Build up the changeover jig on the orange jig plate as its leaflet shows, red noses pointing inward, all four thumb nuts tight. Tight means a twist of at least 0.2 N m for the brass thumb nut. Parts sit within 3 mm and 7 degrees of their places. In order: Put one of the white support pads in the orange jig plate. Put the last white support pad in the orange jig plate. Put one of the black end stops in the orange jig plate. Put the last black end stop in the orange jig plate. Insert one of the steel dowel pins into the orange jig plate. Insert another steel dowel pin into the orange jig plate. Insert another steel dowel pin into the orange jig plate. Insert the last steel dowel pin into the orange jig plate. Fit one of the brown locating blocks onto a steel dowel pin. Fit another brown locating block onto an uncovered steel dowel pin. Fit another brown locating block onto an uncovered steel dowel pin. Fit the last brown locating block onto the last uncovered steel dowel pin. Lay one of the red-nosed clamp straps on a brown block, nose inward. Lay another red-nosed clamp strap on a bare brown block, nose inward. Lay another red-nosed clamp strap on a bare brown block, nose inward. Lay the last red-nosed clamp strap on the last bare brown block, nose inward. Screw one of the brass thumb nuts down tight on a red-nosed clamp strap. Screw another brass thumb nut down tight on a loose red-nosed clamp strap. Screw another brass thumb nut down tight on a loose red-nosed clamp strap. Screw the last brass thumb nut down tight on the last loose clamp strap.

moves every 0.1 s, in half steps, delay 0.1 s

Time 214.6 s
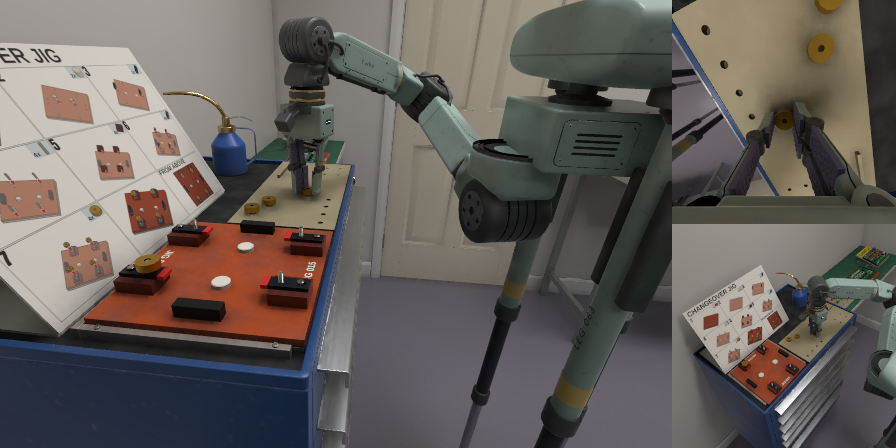C525 R489555412500600500411500546023e555521468

R492458485500476500500
R481450473500456500500
R471450458500438500500
R460464443500420500500
R454476432500404500500e422488458
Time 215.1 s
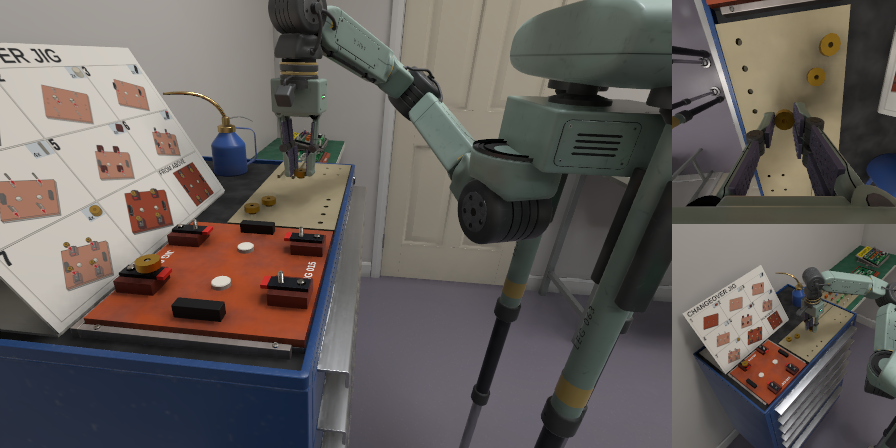C525 R485544406500600500401500517023e545518464

R452490428500398500500e424490453
R450496426499396501500e422502452
R449502428499396501500e429500450
R449502428499394501500e429504445
R450498426500396503500e436500443
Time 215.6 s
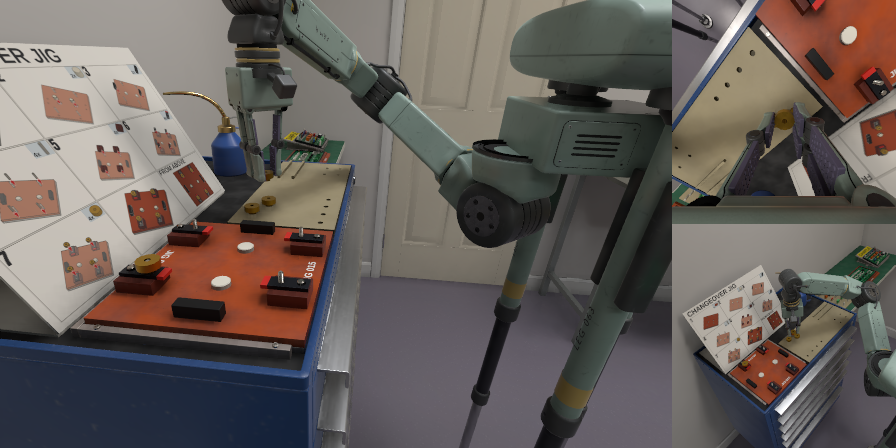C525 R472541388501600500428501431023e523517451

R450500426499394501500e440498438
R451500429499396501500e441508437
R452502428499396501500e447506434
R458510439500410503500e463498445
R469512454500428503500e472502459
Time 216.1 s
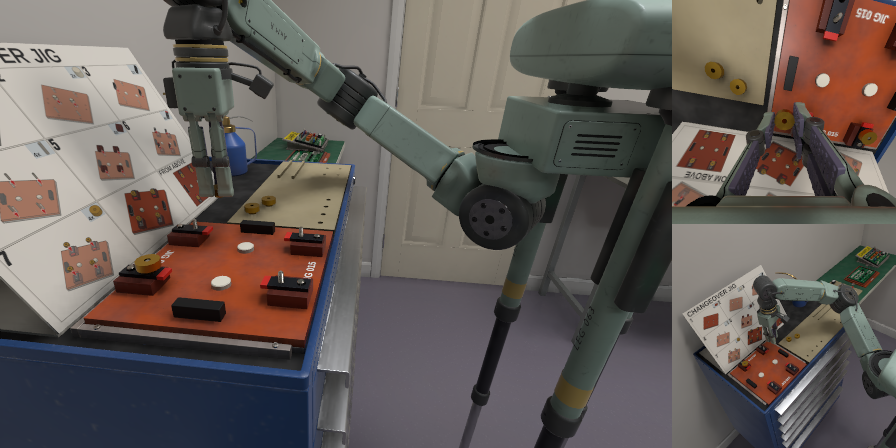C525 R458541366501600500524500403023e505518431

R478512470499448501500
R486512482499466501500
R495506493500482500500
hold
R500500500
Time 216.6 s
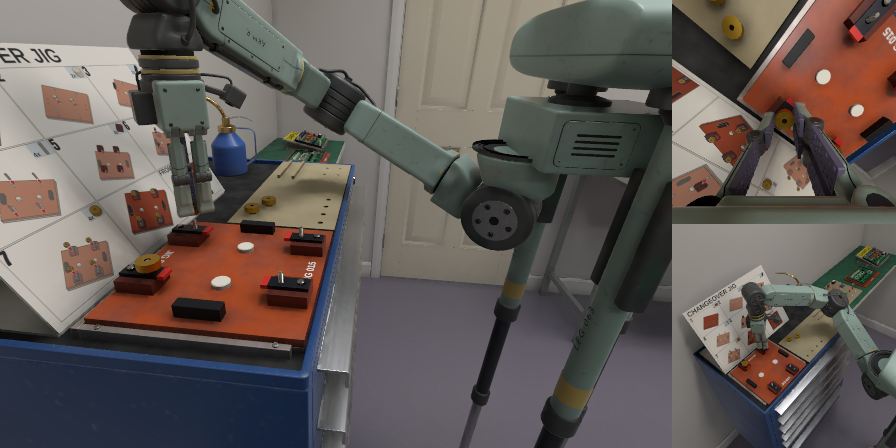C525 R454543361500600500557500418023e501520427

hold
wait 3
R500506500
R500510500
R500510500
R500510500
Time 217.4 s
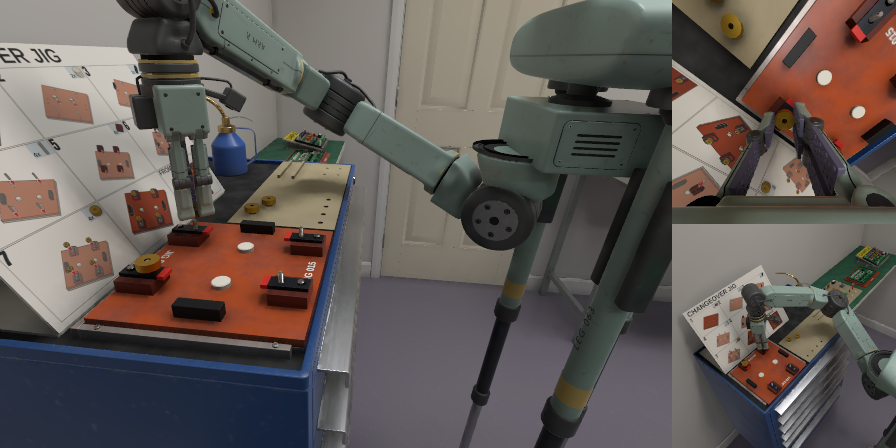C525 R454545361500600500557500418023e501521428

R500508500
R500508500
R500508500
R500508500
R500506500
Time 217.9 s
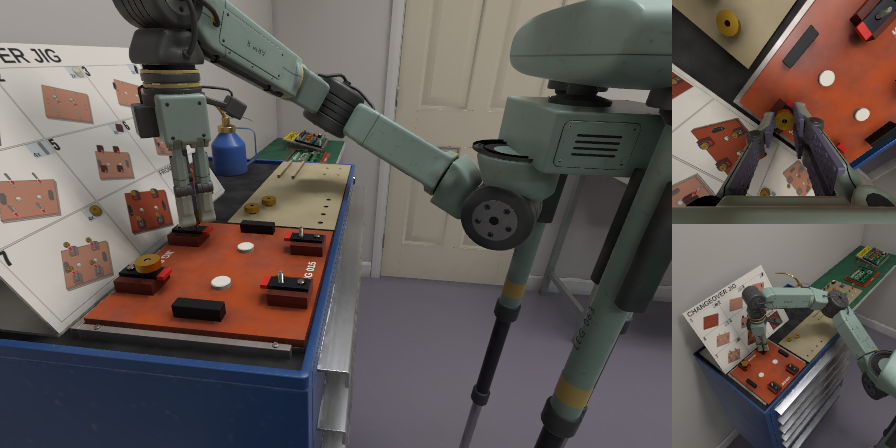C525 R454547361500600500557500418023e501522429

R500504500
R500502500
hold
hold
R500502500500550500500
R500502500500600500500
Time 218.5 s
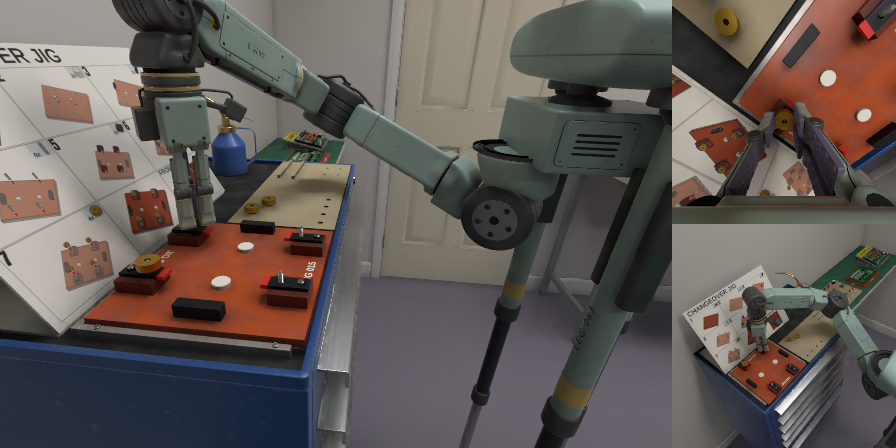C525 R454548361500600500554500416023e501522429

R500502500500622500500
R500502500500620500500
R500502500500622500500e526458501
R500502500500622500500e518470500
R499502501500622500500e508486500
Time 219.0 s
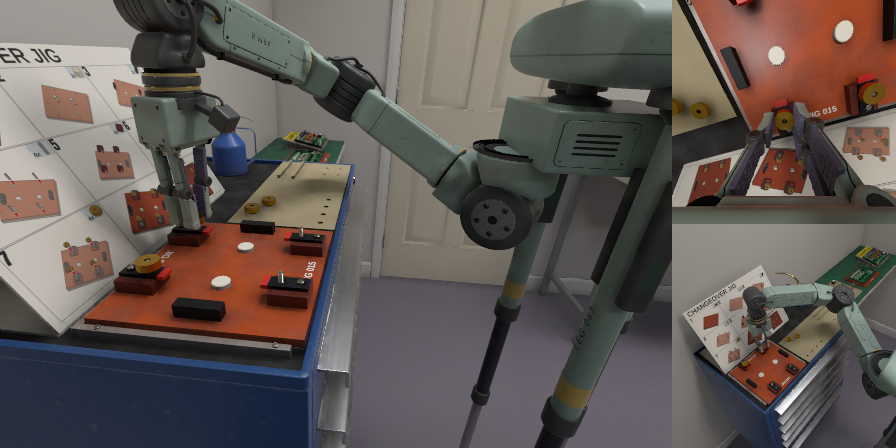C525 R454548360500600500439500421023e506513429

R499502501500620500500e497504500
R499502501501624501500e500500500
R499502501500622500500e497502500
R499502501500624500500e497504500
R499502501500622500500e499500499
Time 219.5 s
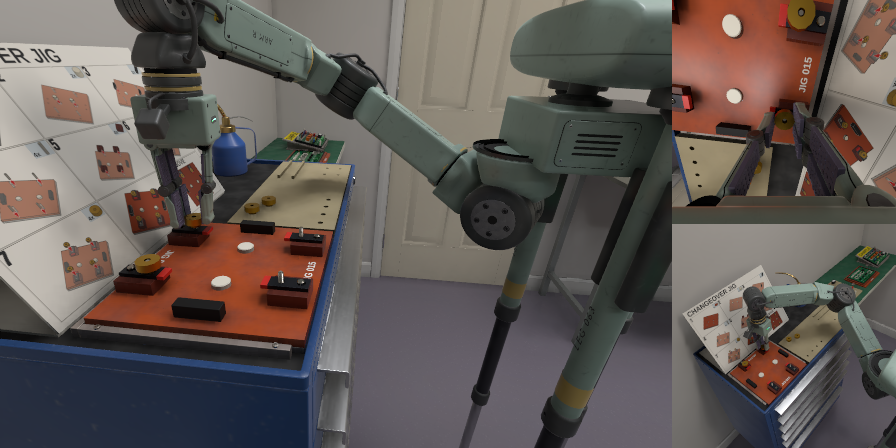C525 R454548360500600499402500520023e506513429

R499502501501622499500e501496499
R499502501501622499500e501496499
R500502503501622499500e497504500
R500500503500624500500e501500501
R500500503500622500500e499504501
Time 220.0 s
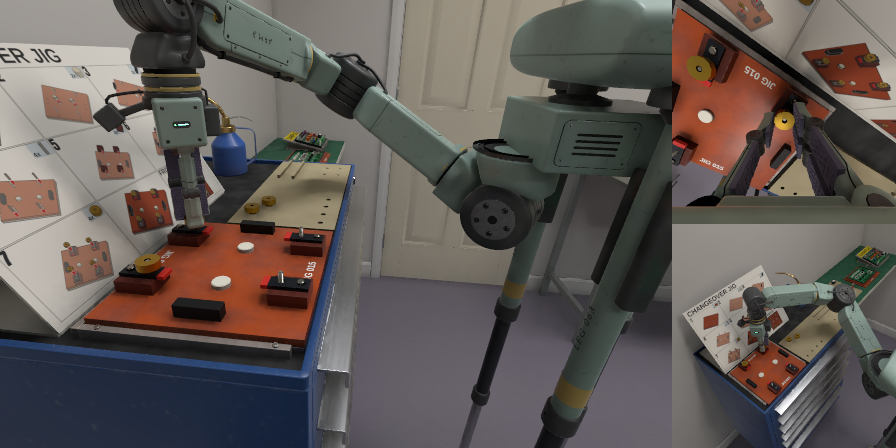C525 R454548360500600500465500594023e506512429

R500500503500622500500e500502500
R500500503501622499500e499504501
R500500503500620500500e499504501
R501500501500622500500e501498501
R501500501500622500500e499502501
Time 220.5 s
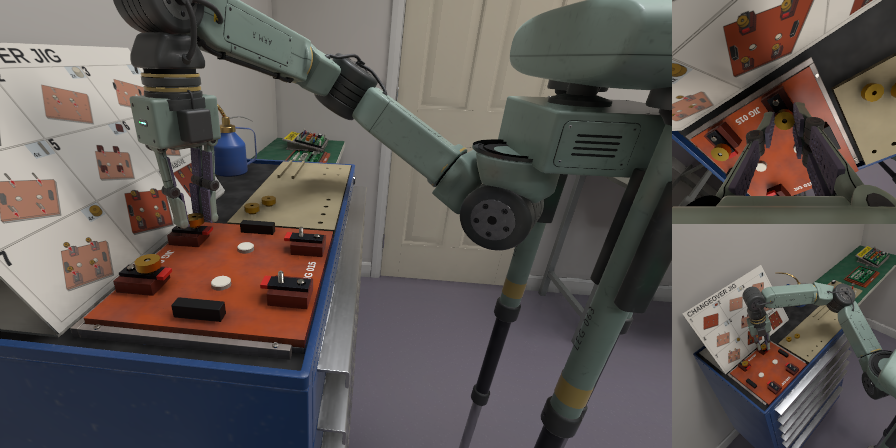C525 R453548360500600500577500564023e507513429

R501500501500624500500e503496500
R501500501499612499500
R501500501499570499500
R501500501500528500500
hold
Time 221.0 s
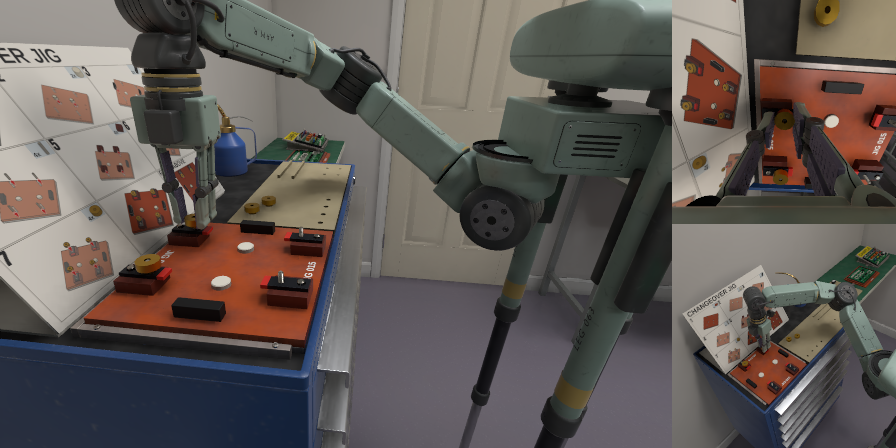C525 R453548361500600500600500493023e508510429

hold
R501500501501498499510
R501500501501490499509
R501500499500448500500
R501500499500404500500
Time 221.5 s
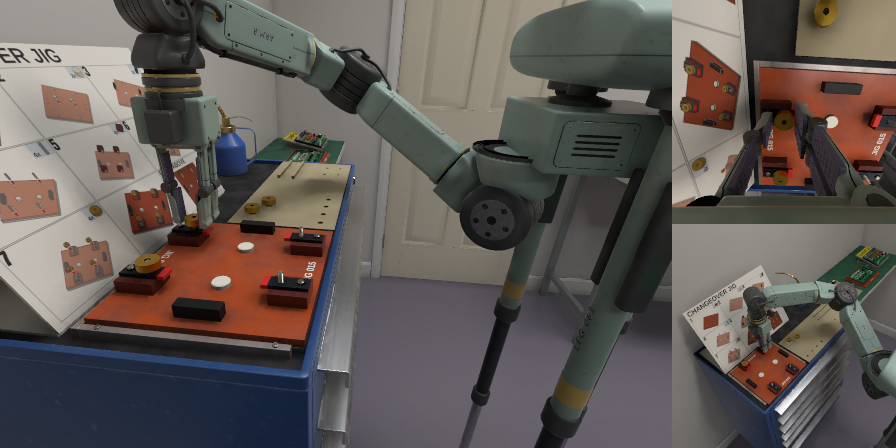C525 R454548361500600500600500508032e508511429

R500500500500384500500
R500500500500378500500
R500500500500376500500
R499502499500380500500e476540497
R499502499500380500500e489520498
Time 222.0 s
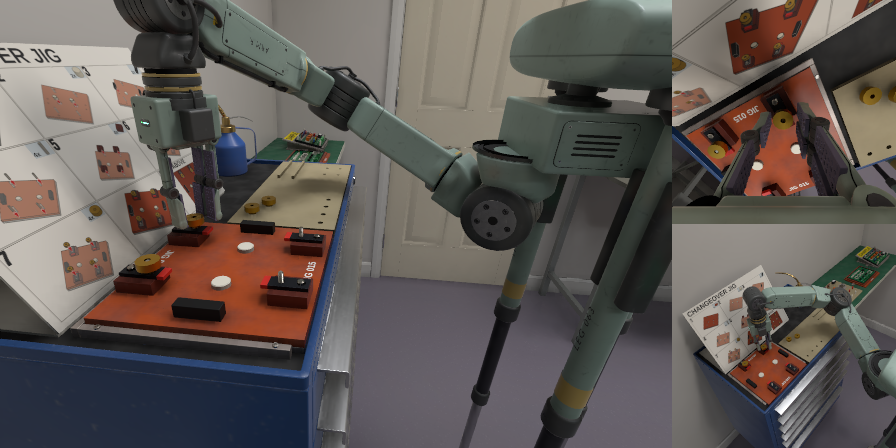C525 R454548361500600500548500588032e503519430

R500502500500380500500
R501498501501380501500e503496500
R500500500500380500500e501496501
R500500500500380500500e504492501
R500500500500380500500e500500500
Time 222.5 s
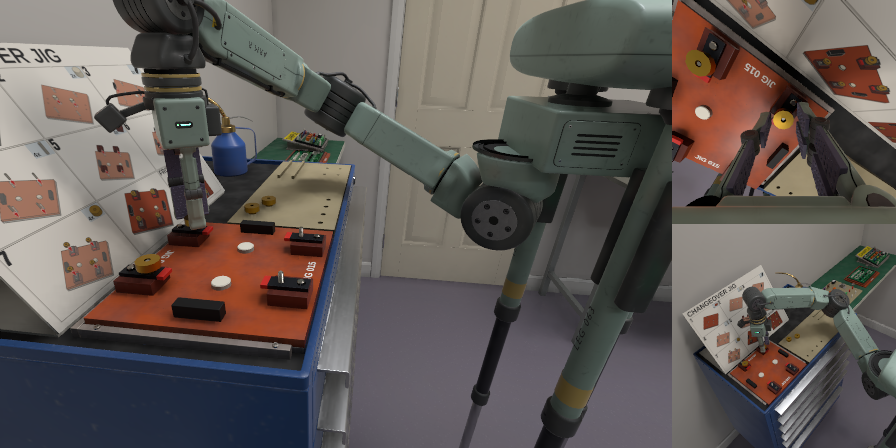C525 R454548361500600500442500581032e501521429

R500500500500380500500e499502499
R500500500500378500500e499504501
R500500500500380500500e500500500
R500500500500380500500e501498501
R500500500500378500500e501498501
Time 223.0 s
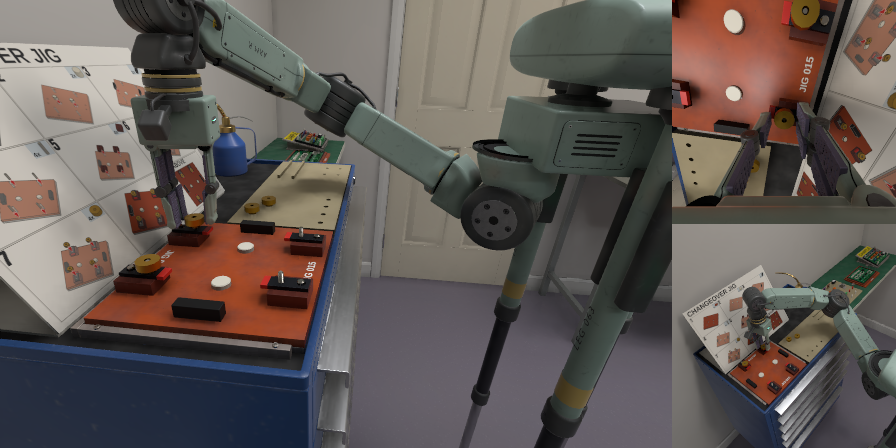C525 R454548361500600500404500472032e501521429

R500500500500378500500e500498500
R500500500500380500500e496506499
R500500500500378500500e500500500
R500500500500380500500e500502500
R500498500500376500500e503494500
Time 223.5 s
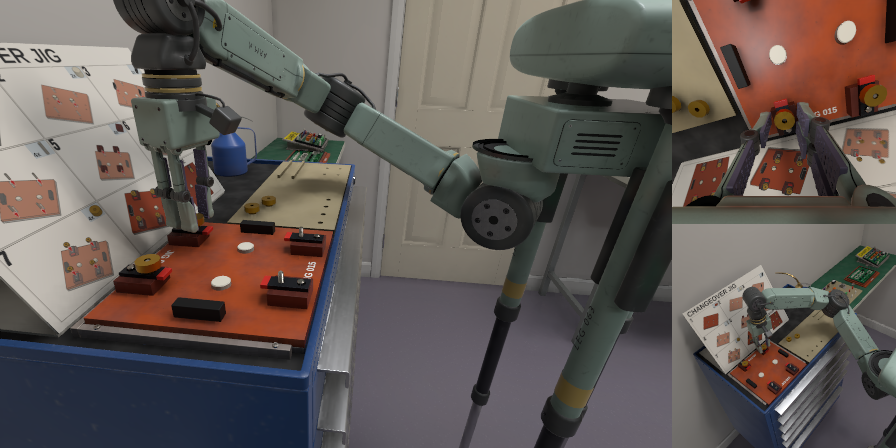C525 R454548361500600500484500401032e501522429

R500500500500380500500
R500500500500388500482
R499502499500428500500
R499500499500480500500
R501498499500546500500
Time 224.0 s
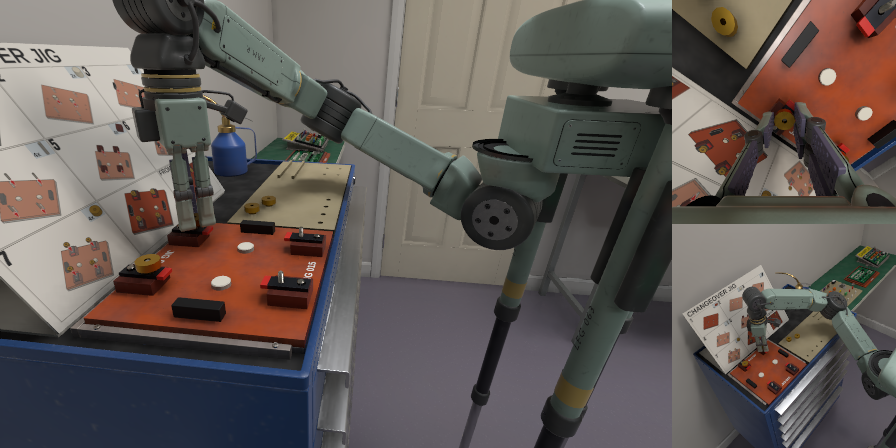C525 R453548360500600500556500417024e500525429

R500498500500596500500e517466502
R500498500500618500500
R500498500500622500500
R500498500500622500500
R500498500500620500500
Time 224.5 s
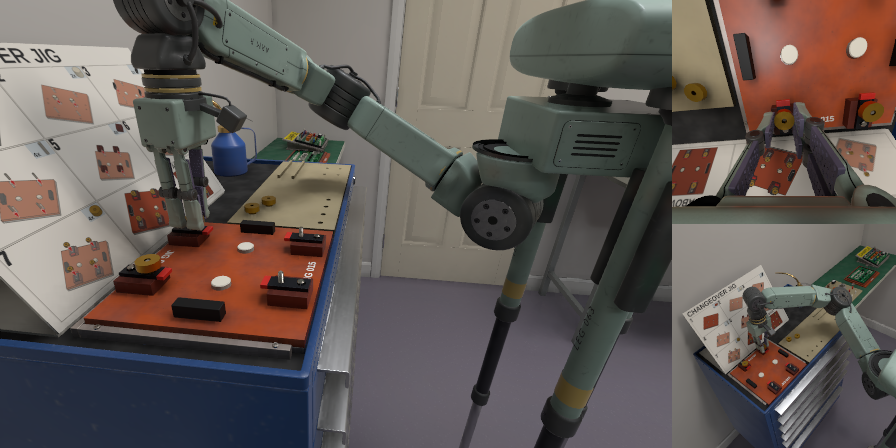C525 R454548360500600500459500409023e505516430

R499498499500622500500e511478497
R499498499500622500500e507486495
R499498499500622500500e500498497
R499498499500620500500e501494499
R499496499500624500500e499498499
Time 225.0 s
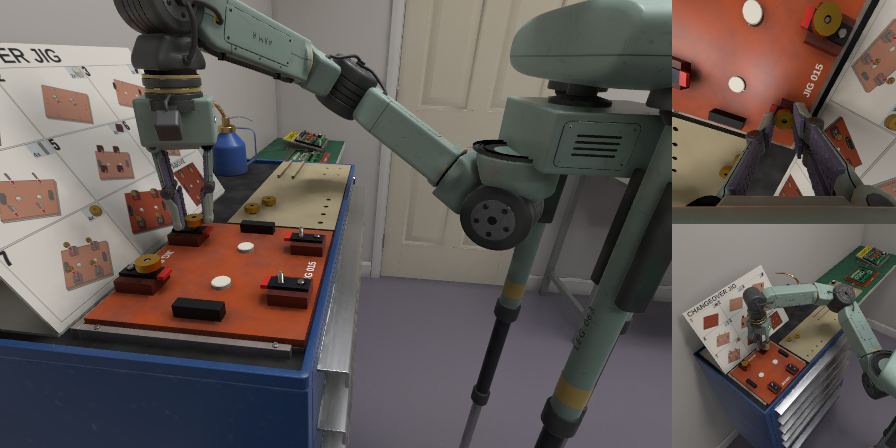C525 R454548360500600500401500487023e506513429

R500496500500622500500e500498497
R500496500500622500500e499502499
R500496500500618500500e497502497
R500496500500622500500e500496497
R500496500500622500500e499502499
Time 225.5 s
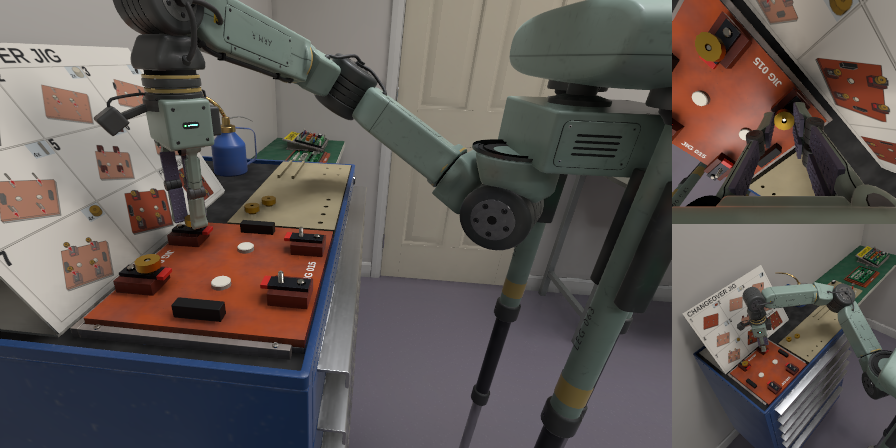C525 R454549360500600500454500589023e507513429

R500496500500622500500e500498497
R500496500500622500500e499500499
R500496500500624500500e499500499
R500496500500620500500e499498499
R500496500500622500500e501496499
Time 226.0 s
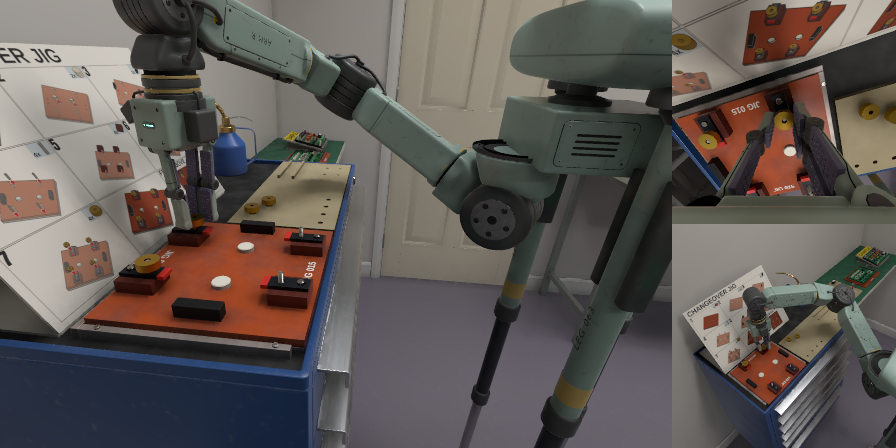C525 R454549360500600500552500585023e506513429

R500496500500620500500e503494497
R500496500500622500500e500500497
R500496500500614500500e501498499
R500496500500570500500
R500496500500530500500
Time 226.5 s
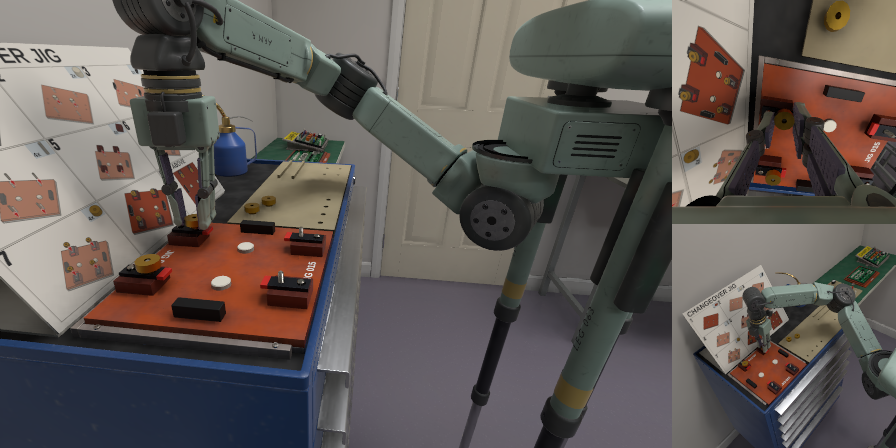C525 R453549360500600500600500497023e507513429

hold
hold
R500496500500498500510
R500496500500490500509
R500498500500448500500
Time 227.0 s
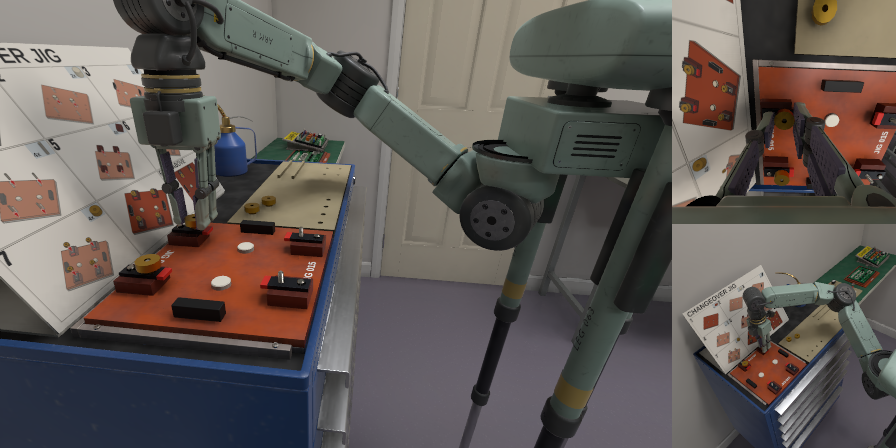C525 R453548360500600500600500493026e507512429

R500502500500404500500
R500502500500384500500
R501500499500378500500e474542499
R501500499501380499500
R500502500501376501500e491514498
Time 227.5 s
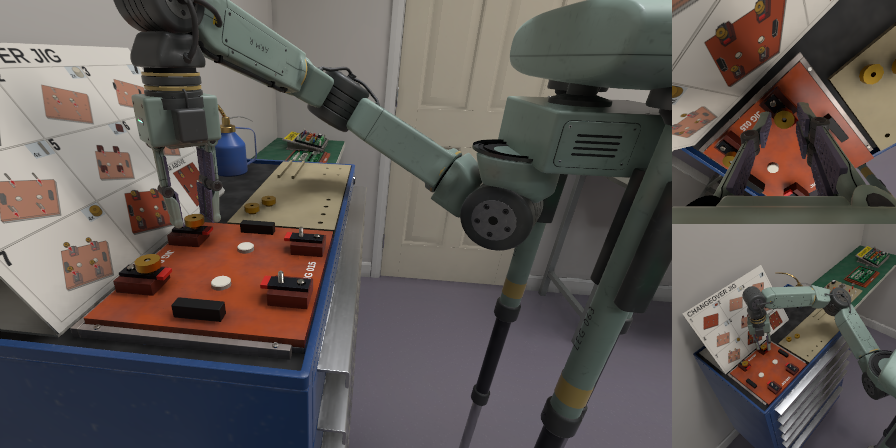C525 R454548360500600499567501575032e503519429

R499502501500378500500
R500498500500378500500e500500500
R500500500500380500500e500498500
R500500500500378500500e504494501
R500500500500380500500e500500500
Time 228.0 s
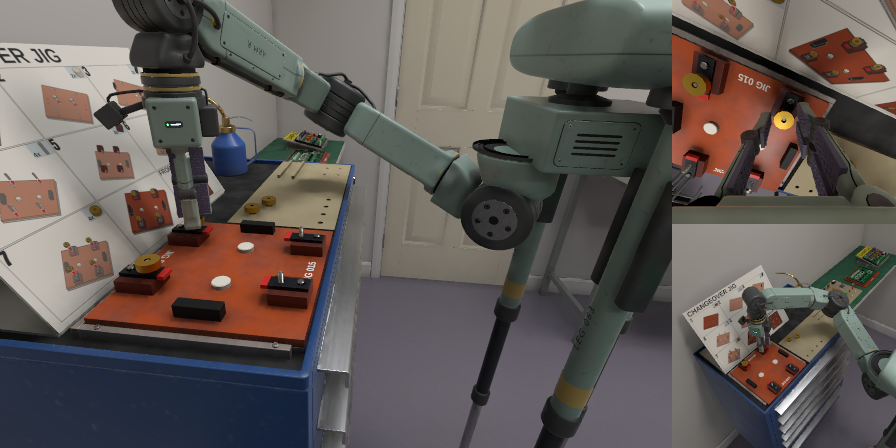C525 R454548360500600500462500592032e501521429

R500500500500378500500e503498503
R501500499500378500500e500500500
R500500500500380500500e499506501
R500500500500378500500e500500500
R500500500500378500500e500500500
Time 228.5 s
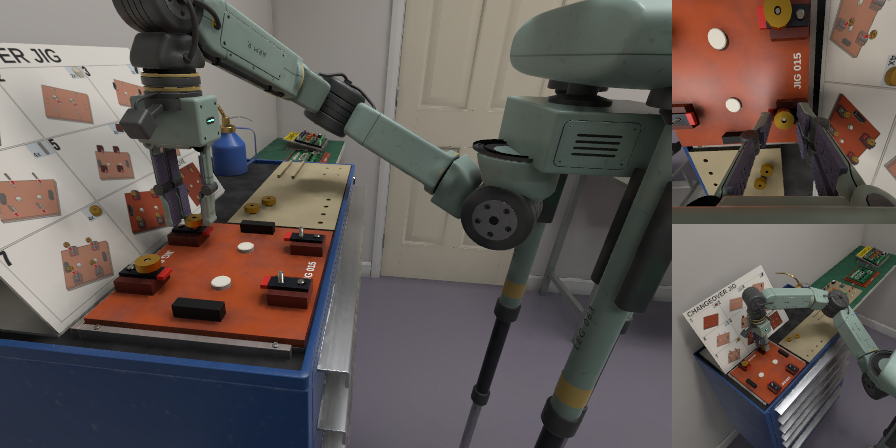C525 R454548360500600500400500505032e501522429

R500500500500380500500e503496500
R500500500500380500500e500500500
R500500500500378500500e501496501
R500500500500380500500
R500500500500378500500e500500500
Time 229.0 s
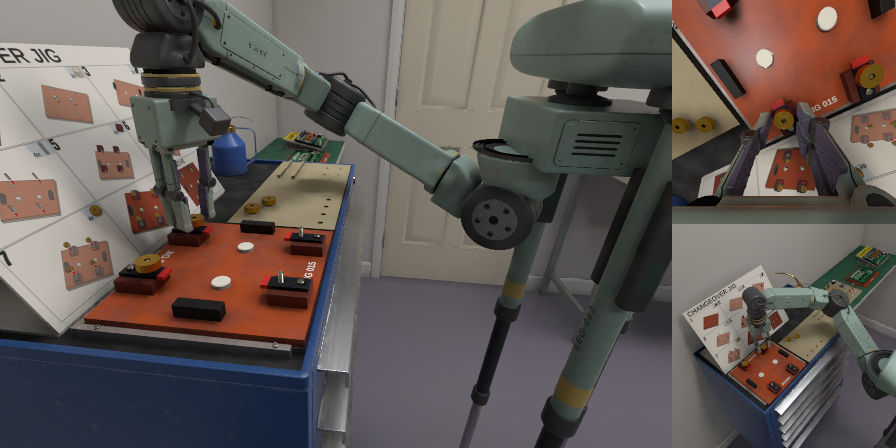C525 R454548360500600500452500412032e501521429

R500500500500380500500e500500500
R500498500500378500500e506494502
R500500500500388500482
R500500500500428500500
R500502500500474500500
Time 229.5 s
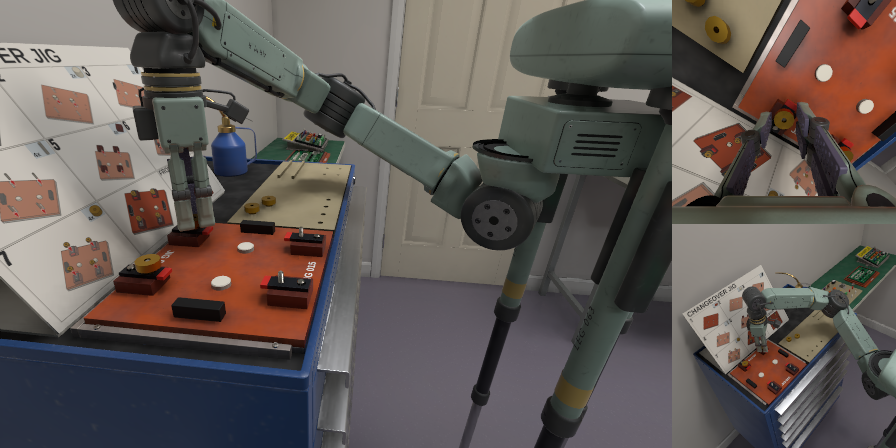C525 R454548360500600500553500415029e501522429

R500502500
hold
hold
hold
hold
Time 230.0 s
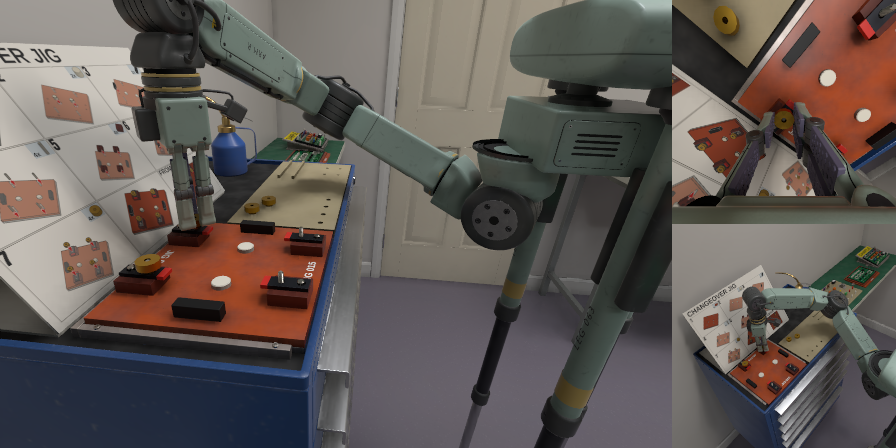C525 R454548360500600500557500418023e500523429

R500502500500508500500e504492501
R500502500500550500500
R500502500500596500500
R500502500500618500500
R500502500500622500500
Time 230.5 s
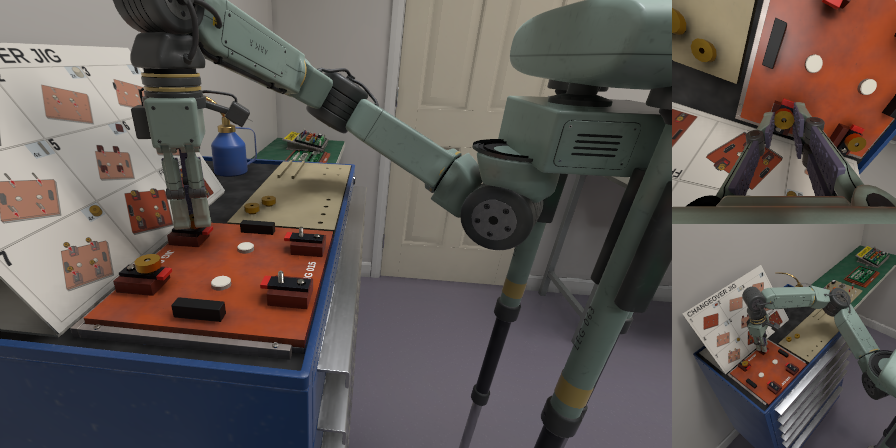C525 R454548360500600500502500400023e503518429

R500502500500620500500
R500502500500622500500e513478498
R500502500500622500500e507488498
R500502500500622500500e500500500
R500502500500620500500e503496500
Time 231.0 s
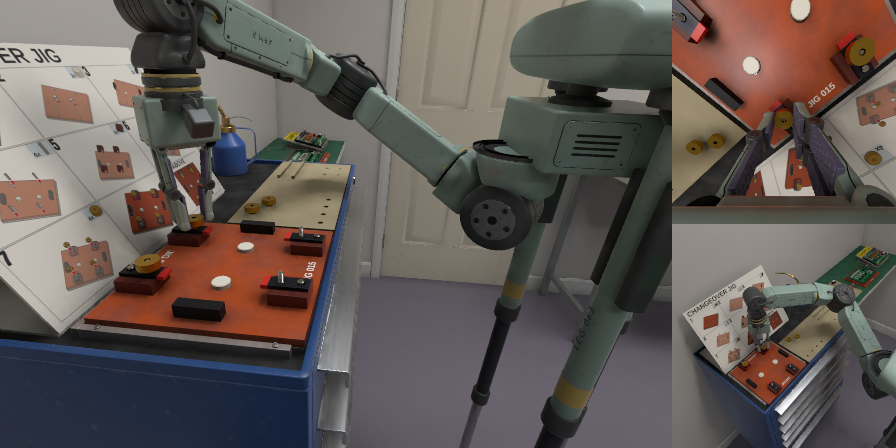C525 R454548360500600500416500445023e506513429

R500502500500620500500e500500500
R500500500500624500500e497502500
R500500500500624500500e499502501
R500500500500622500500e497504500
R500500500500622500500e501498499
